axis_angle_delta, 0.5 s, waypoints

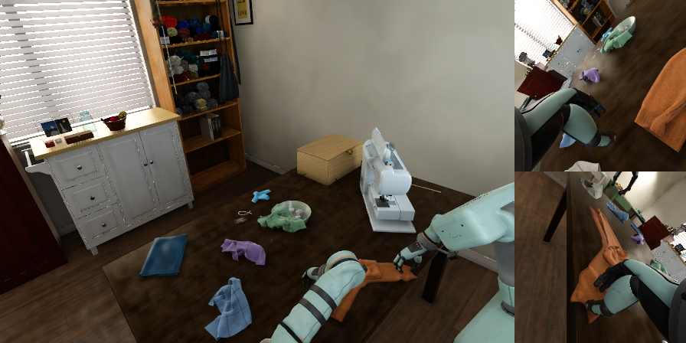R 449 -188 15, 0 0 -100, 57 82 0, 26, tips 13 20 104, 18 58 105, 3 59 105. L 509 189 119, 0 1 -100, -100 -9 0, 35, tips 13 -16 104, 18 -63 106, 3 -63 105. Base. Camera 84 600 845, 77 -44 -47, -54 -84 -8

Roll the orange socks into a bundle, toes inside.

right position: 0.0 0.1 -0.4; thumb: 0.0 0.0 0.0; index: -0.1 0.0 0.0; middle: 0.1 0.0 0.0
left position: 0.0 0.0 0.0; thumb: 0.0 0.0 0.0; index: 0.0 -0.1 -0.1; middle: 0.0 -0.1 0.0
base: 0.0 0.0 0.0
